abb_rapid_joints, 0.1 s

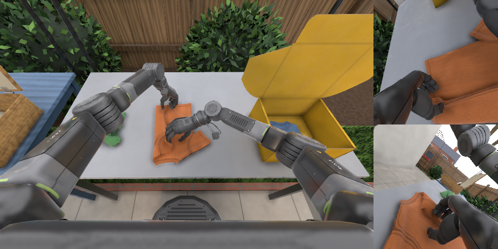R joints 49 22 -72 74 113 -54 -80, 404 52 28, -9 39 -92, -21 89 40, 35, tips 15 22 124, 21 72 125, 4 72 125, -13 72 122, -28 75 109. L joints 69 5 -70 29 77 -67 -47, 602 104 29, -14 31 -94, -38 86 34, 34, tips 15 -22 124, 21 -71 125, 4 -71 125, -12 -72 122, -28 -74 109. Torso joints 330. Base. Head 0 54. Camera 74 0 631, 57 0 -82, 0 -100 0
T_ROB_R: MoveAbsJ [49.5,21.8,-71.9,74.5,113.1,-53.8,-79.9], vmax, fine, tool0;
T_ROB_R: g_MoveTo 35.0;
T_ROB_R: Set_thumb [15.3,21.8,124.3];
T_ROB_R: Set_index [21.1,71.7,125.1];
T_ROB_R: Set_middle [4.2,71.9,125.3];
T_ROB_R: Set_ring [-12.6,72.5,121.6];
T_ROB_R: Set_little [-27.6,74.8,109.4];
T_ROB_L: MoveAbsJ [69.0,5.5,-70.4,29.4,77.0,-67.2,-47.3], vmax, fine, tool0;
T_ROB_L: g_MoveTo 33.8;
T_ROB_L: Set_thumb [15.1,-22.5,124.2];
T_ROB_L: Set_index [20.7,-71.2,125.1];
T_ROB_L: Set_middle [3.9,-71.2,125.3];
T_ROB_L: Set_ring [-12.3,-71.7,121.8];
T_ROB_L: Set_little [-27.5,-73.6,108.9];
Set_torso [330.3];
Set_base [0.0,0.0,0.0];
Set_head [0.1,54.4];

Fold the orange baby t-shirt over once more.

T_ROB_R: MoveAbsJ [49.5,23.8,-72.0,76.5,112.3,-53.3,-78.1], vmax, fine, tool0;
T_ROB_R: Set_thumb [15.4,21.7,125.0];
T_ROB_R: Set_index [21.0,71.6,125.0];
T_ROB_R: Set_middle [4.2,72.7,124.6];
T_ROB_R: Set_ring [-12.5,72.5,121.9];
T_ROB_R: Set_little [-27.3,74.1,109.5];
T_ROB_L: MoveAbsJ [69.0,5.0,-70.6,29.7,76.4,-66.9,-44.9], vmax, fine, tool0;
T_ROB_L: Set_thumb [15.0,-22.4,124.1];
T_ROB_L: Set_index [20.8,-71.7,125.1];
T_ROB_L: Set_middle [4.0,-71.9,124.8];
T_ROB_L: Set_ring [-12.3,-71.7,121.7];
T_ROB_L: Set_little [-27.4,-73.6,108.9];
Set_base [0.2,0.0,0.0];
Set_head [0.1,54.3];
